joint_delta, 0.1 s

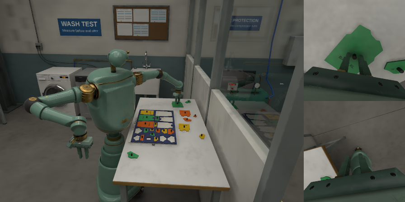R joints 73 99 -82 126 112 -92 -68, 299 -446 124, 0 0 -100, -83 -56 0, 26. L joints 97 96 -140 47 145 -67 -60, 145 783 15, -2 0 -100, 32 95 -1, 26. Torso joints 367. Base. Camera 1139 -856 827, -59 71 -39, 77 64 1

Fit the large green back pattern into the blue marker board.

L500498497499503501498474 B500500500
